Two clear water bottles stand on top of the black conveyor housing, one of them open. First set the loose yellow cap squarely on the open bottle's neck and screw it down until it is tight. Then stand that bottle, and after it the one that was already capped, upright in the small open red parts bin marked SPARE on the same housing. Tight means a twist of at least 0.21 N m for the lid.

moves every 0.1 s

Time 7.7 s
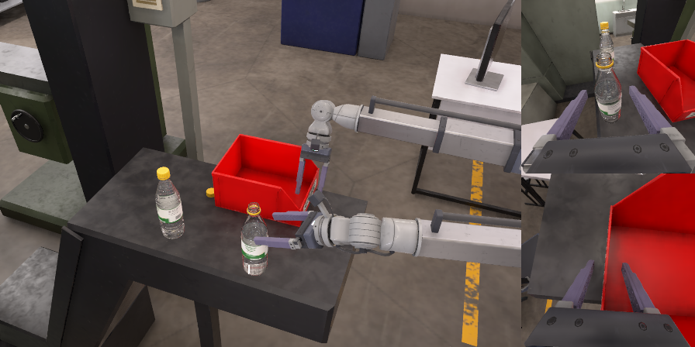C539 R539726501484588456406500535052e573670519 L507696439420540544549500587080e582670407

hold
L501499499
hold
R501498498500501501478 L498502500499500499500
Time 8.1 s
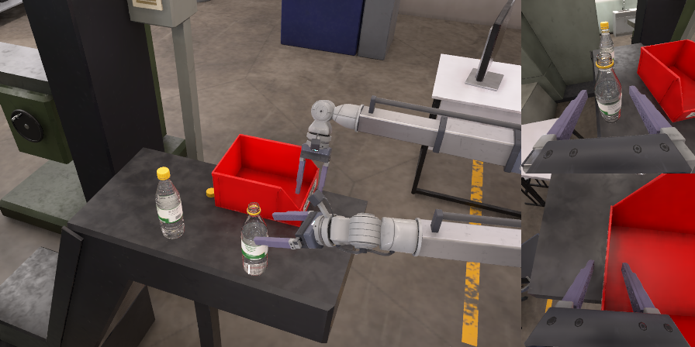C539 R539726501484588456406500535052e573670519 L507696439420541544549500587080e582670407

R501498496 L493507503498500496500
R501498495 L486513506497500494500
R500499494 L482517508496500492500
R500499495 L483517508495500492500
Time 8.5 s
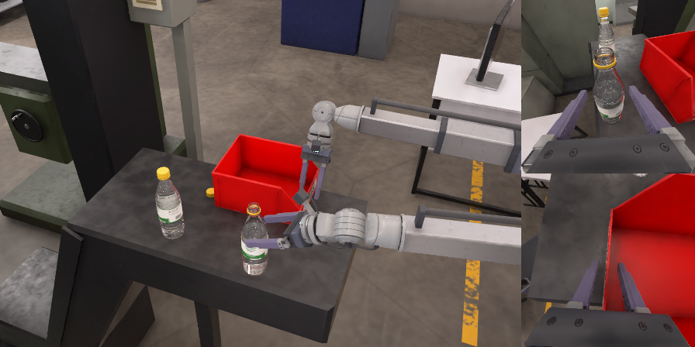C539 R539726500483588456406500535036e573670517 L502701441423548543549500587080e575670410

R501498495 L489512506496500494500
L495505503498500496500
L499501501
hold
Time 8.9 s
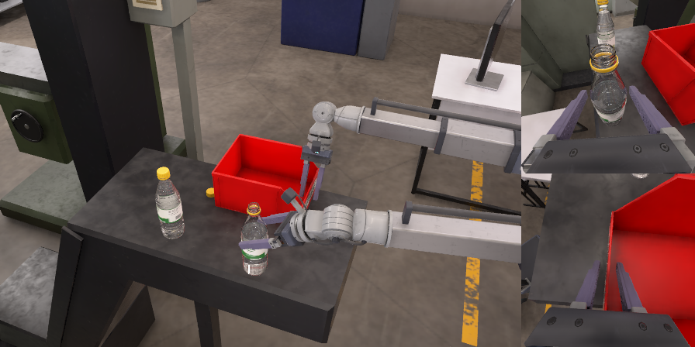C539 R539726499483588456406499535030e573670516 L498704443427555541549500587080e569670413

hold
hold
hold
R501498499500500500470 L502498499500500500460
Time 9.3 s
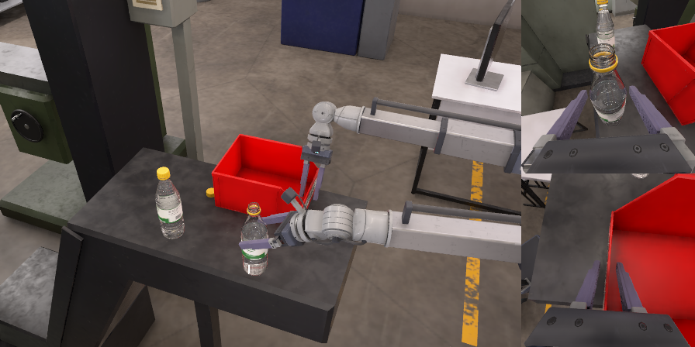C539 R539726499483588456406499535030e573670516 L498704443427555541549500587080e569670413

L501498499500500500460
L501498499500500500460
L501498499500500500460
L502498499500500500460
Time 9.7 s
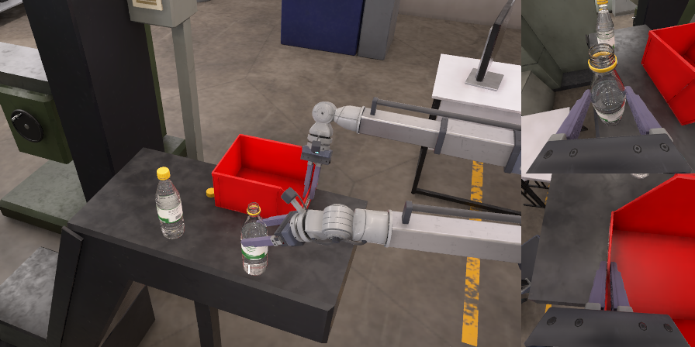C539 R539726499483588456406500535004e573670516 L498704443427555541549500587063e569670413

L501498499500500500460
L501498499500500500490
L501498499500500500490
L502498499500500501490
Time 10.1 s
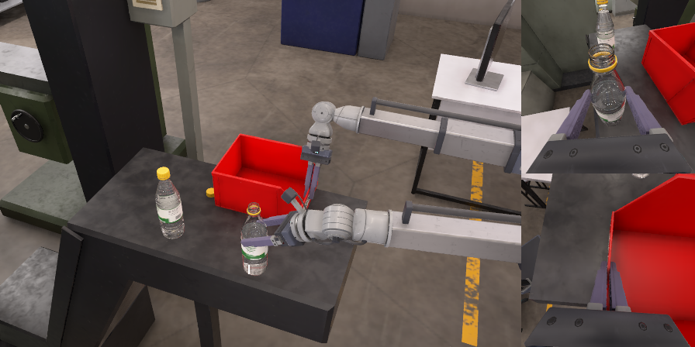C539 R539726499484588456406500535004e573670516 L498704443427555541549500587063e569670413

R504498497 L503496498501500502500
R509498493500499500500 L506493497502501503500
R517498487500498500500 L512490495503503504500
R523499481500497500500 L518488493503506505500
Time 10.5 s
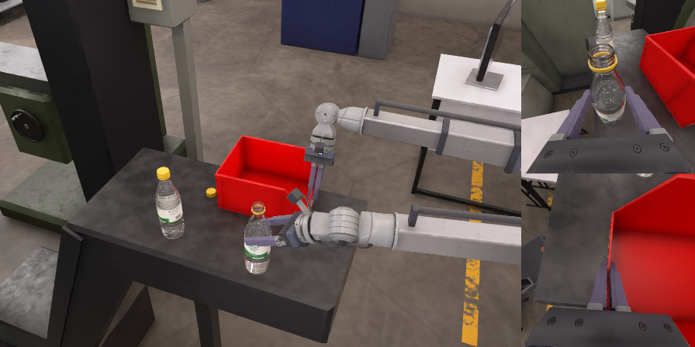C539 R543726496484588456406500534004e575670515 L501702442426551544551500586063e572670411

R528499476500497500500 L527489490503510504500
R528499474500496500500 L534491488502513503500
R525499474500496500500 L537494488501516502500
R521499474500496500500 L537496489500516501500
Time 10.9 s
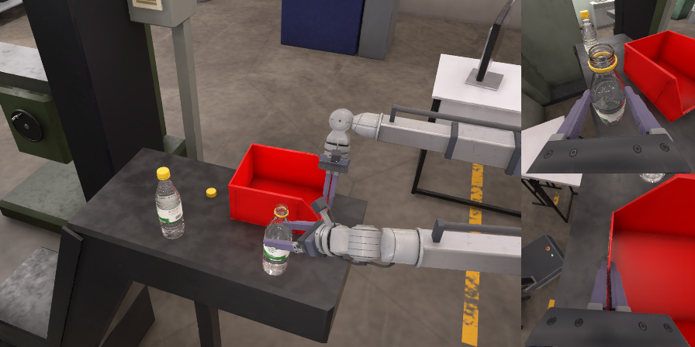C539 R552725487486588455404500529004e584670507 L515700438434547558566500575063e580670400

R519499474500495500500 L536498489500517500500
R517499473500495500500 L536499489500517500500
R515499472500495501500 L535501490499516499500
R513499469500494501500 L532504492498515498500
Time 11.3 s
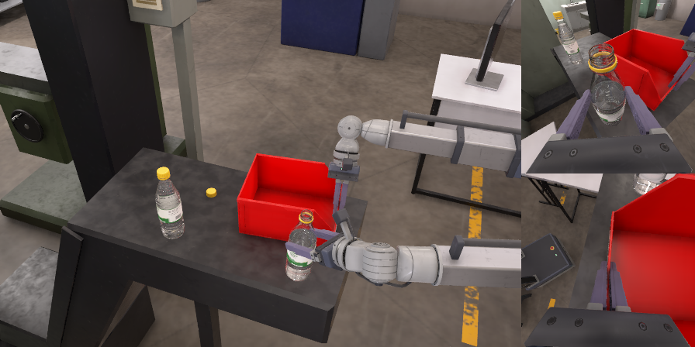C539 R558725477489588454403500523004e588670499 L529700434449548571581500558063e585670389

R510499470500493500500 L524506496497512498500
R507499473500494500500 L515508498496508498500
R505499480500496500500 L507508500496504498500
R504499486500497500500 L502506501497502498500
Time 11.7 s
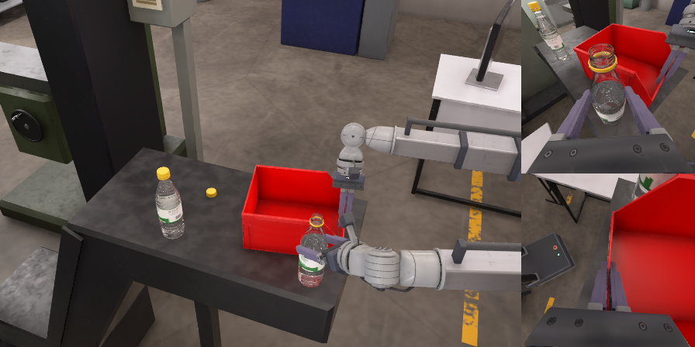C539 R560725468492588453401500517004e589670491 L534704434458554573587500550063e586670387

R502499491
L500500500
L501499499500500500500
hold
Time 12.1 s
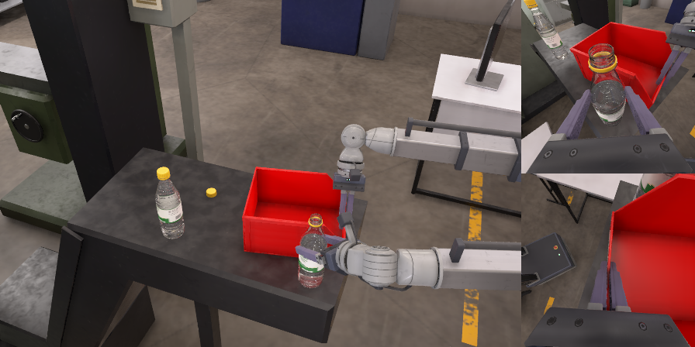C539 R561725467493588453401501516004e589670490 L534704434459554573587500549063e585670387

hold
R501499498500499501540 L500500499500500500517
R501499498500499501540
R501499498500500500540
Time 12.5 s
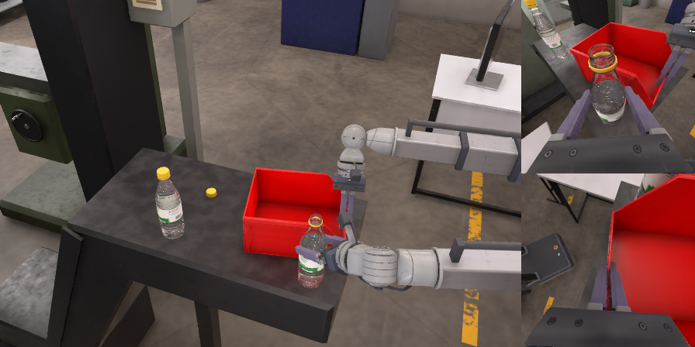C539 R561725467493588453401500515007e589670490 L534704434459554573587500549063e585670387

R500500499500500500540
R500499500500500501540
R501499500500500501533
hold
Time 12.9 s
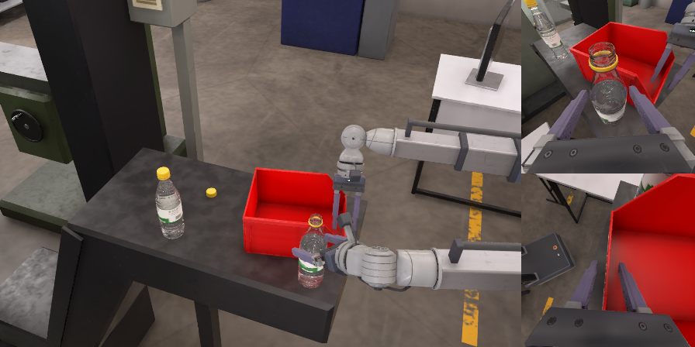C539 R560726467493588453401500515043e590670490 L534705434459554573587500549080e585670387

R501498499
hold
hold
R501496499498500500500 L502497498
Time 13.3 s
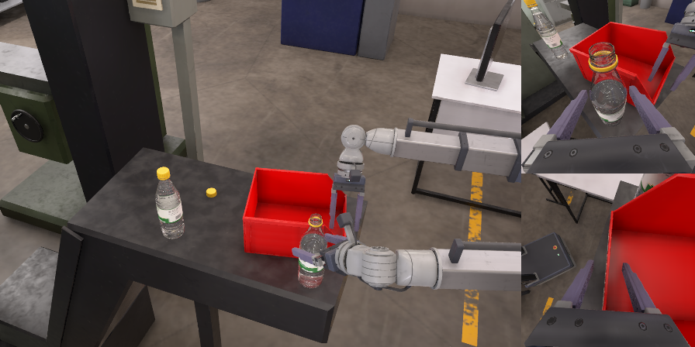C539 R560726467493588453401500515054e590670490 L534705434459554573587500549080e585670387

R501491498494500501500 L504494495502500501500
R500485498489500502500 L507491490503500502500
R499478498484500503500 L509489486504500503500
R497473499481501503500 L509488485505500503500
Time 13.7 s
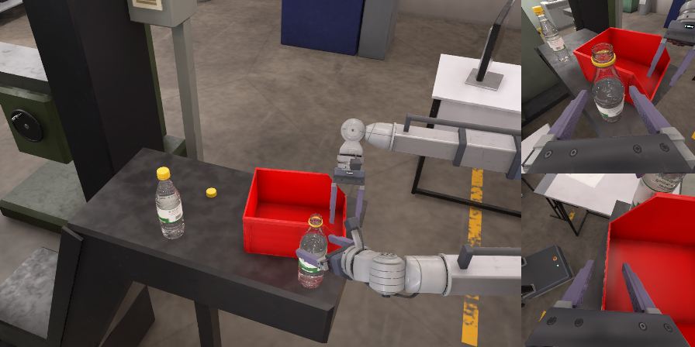C539 R560719467490578439401500516054e590670496 L536702430457550575587500549080e588670384

R495469500480502503500 L509487485505501503500
R492467502480503503500 L509487485506501503500
R489465503480504504500 L509486485506501503500
R484465507481506504500 L508486487506502503500
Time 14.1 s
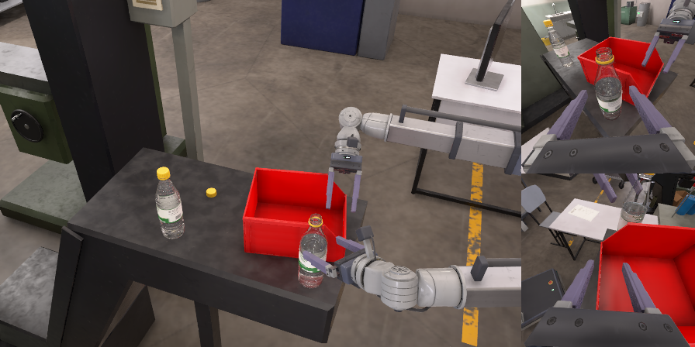C539 R556707468483559421402500520054e590670507 L539697425456542579588500548080e591670377

R476465511482509504500 L506487487505503503500
R467469517485512504500 L504488489505504503500
R458473522488514504500 L503489492504505502500
R453478526490516504500 L502490494504505502500
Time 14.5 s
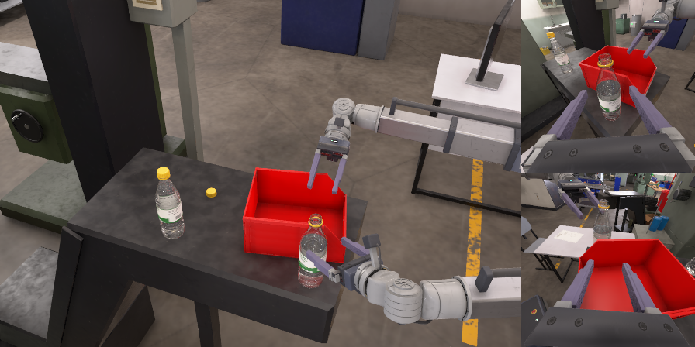C539 R541696476467541415407500536054e586670517 L540693421460536584590500543080e591670370

R450481527492517504500 L500491495503505502500
R450484528494518503500 L499492497503506501500
R450487529495518503500 L499493498503506501500
R449489530496519503500 L499494498502506501500
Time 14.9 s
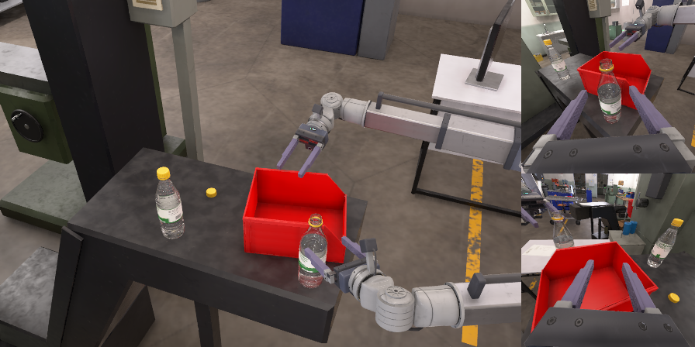C539 R523691486448533421417500555054e579670524 L540691420465532588593500537080e587670367

R449489529497519503500 L499494499502506501500
R449490529497519503500 L499494499502506501500
R449491529498518503500 L498494499502506501500
R450491530498518503500 L499494499502506500500
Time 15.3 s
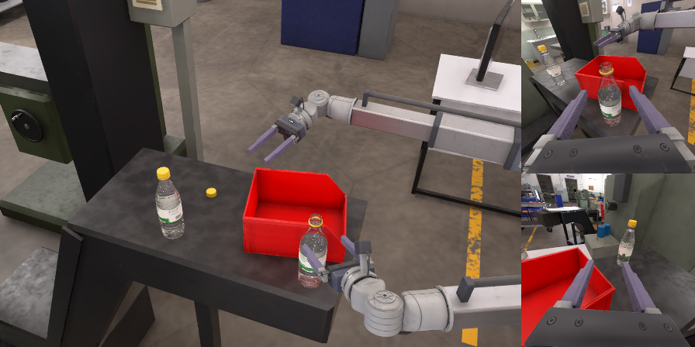C539 R500688500427528438435500576054e570670528 L539689420473529592596501528080e582670365

R450491530498519503500 L498494499502506500500
R452491529498518503500 L499495499502505500500
R453492528499518503500 L499494499502505501500
R459493525499516503500 L499495499502505501500
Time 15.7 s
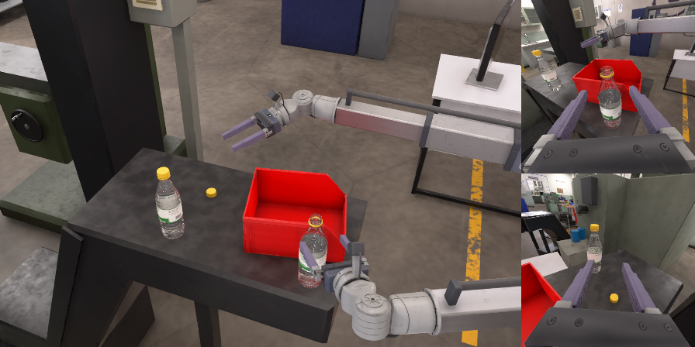C539 R480685512413523457456500590054e559670529 L538687420480527594598500521080e576670364

R470494518500512502500 L499496499
R482495511500507501500 L500497499501502500500
R494496504500503501500
hold
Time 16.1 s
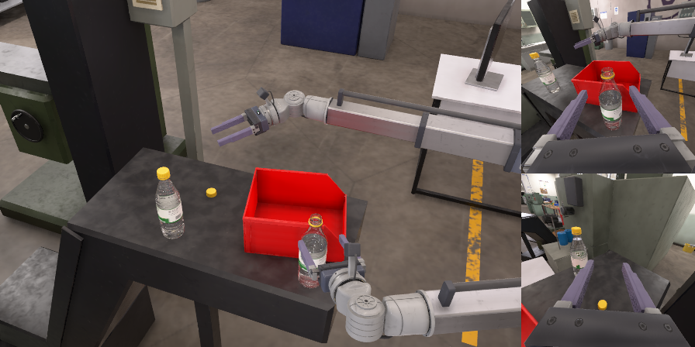C539 R473684517409522465464500593054e553670529 L537687420482526595598500518080e573670363

R502497499
hold
hold
hold
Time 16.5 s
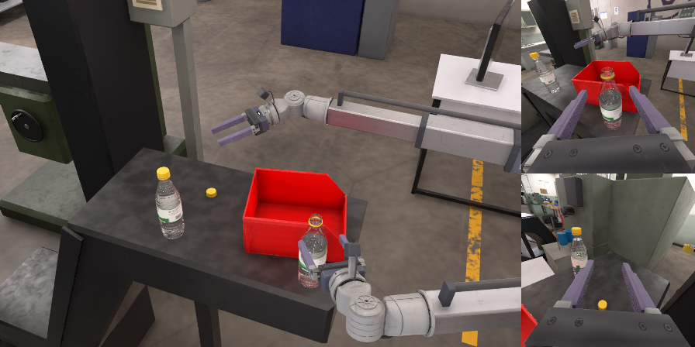C539 R473684517409522465464500593054e553670529 L537687420482526595598500518080e573670363

hold
R503497499
hold
hold
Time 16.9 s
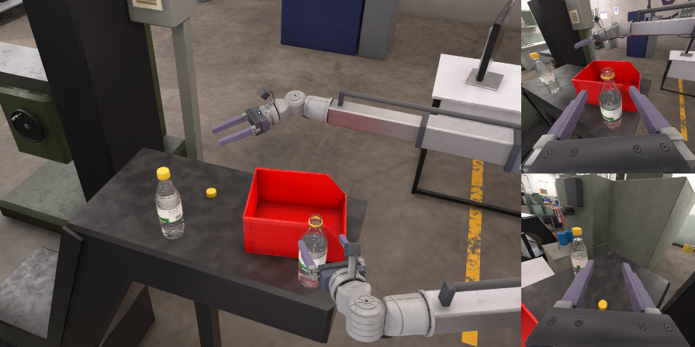C539 R473684517409522465464500593054e553670528 L537687420482526595598500518080e573670363

hold
L502499499
R502502499e500504500 L502503499e499504500
R502508499e500510500 L502509499e499510500
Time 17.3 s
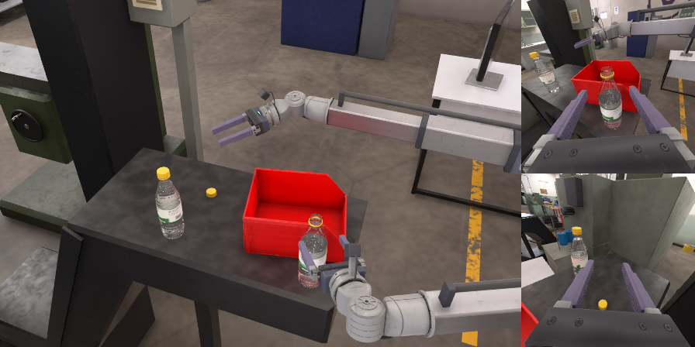C539 R473685517409522465464500593054e553670528 L537688420482526595598500518080e573670363

R501515499e500517500 L501516499e499517500
R501521499e499521500 L501521499e499521500
R501526499e499524500 L501527499e499524501
R502529499e499524499 L501530500e499524502
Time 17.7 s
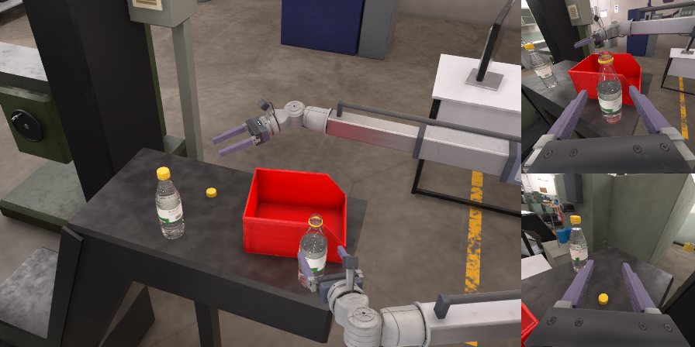C539 R473695517409523465464500593054e553679528 L537697420482527595598500518080e573679363

R501526499e499524500 L501527500e499524501
R501525499e500524500 L502525499e499524501
R501523500e500524500 L502524499e499524500
R502524500e500524500 L501525499e499524500
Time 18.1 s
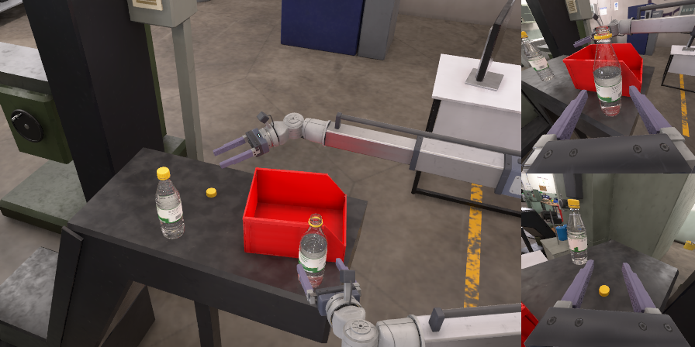C539 R473704516409523465464500593054e553689528 L537706420482527595598500518080e573689363

R502525500e500524500 L501526499e498524501
R502524499e500524500 L501525499e499524500
R501523499e500524500 L502524499e499524500
R501524499e500524500 L502524499e499524500
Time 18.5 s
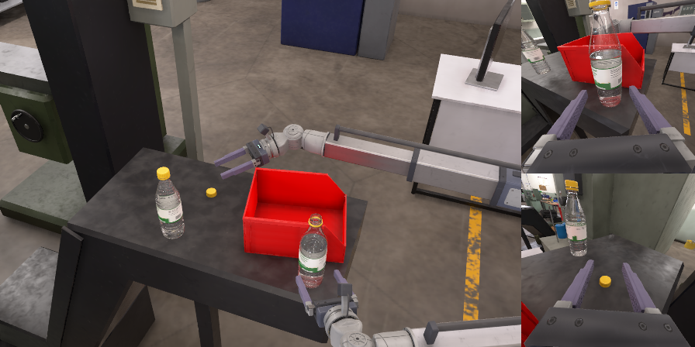C539 R473715517409523465464500593054e553699528 L537717420482527595598500518080e573699363

R501524499e500524500 L501525500e499524501
R502523499e500524500 L501524500e499524501
R502520499e501523500 L501521500e499523500
R501515500e501521500 L502516499e499521499
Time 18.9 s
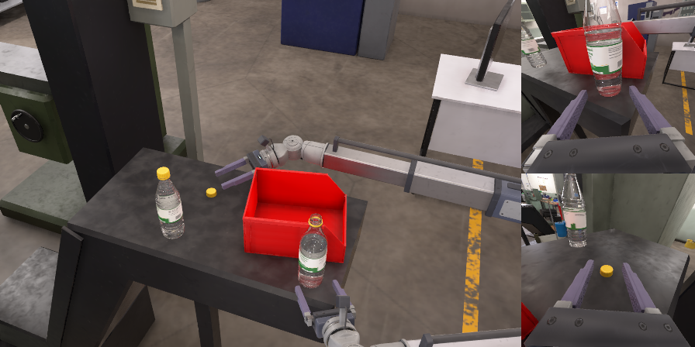C539 R473724516409522465464500593054e553709528 L537727421482526595598500518080e573709363

R501507500e500512500 L501508499e499512499
hold
L501498499
hold
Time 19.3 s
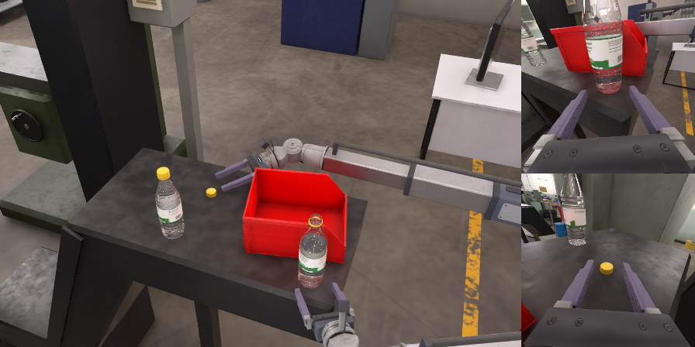C539 R473726517409522465464500593054e553712528 L537728420482526595598500518080e573712363

hold
R494502496500500498492
R487506493501500497500
R481510491502500495500
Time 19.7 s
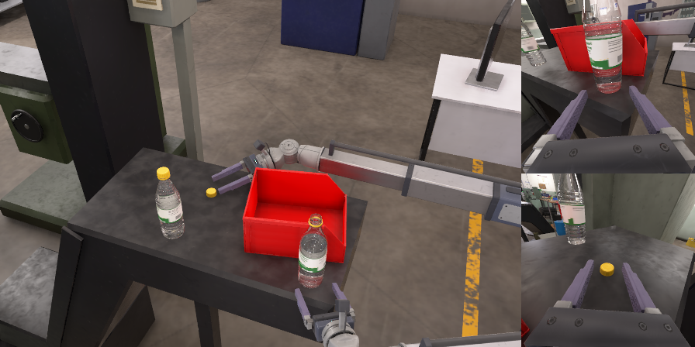C539 R471727515410524465464500593054e551712527 L537728420482526595598500518080e573712363

R482512491503501494500
R486511492502501494500
R492507494502500496500
R497503498
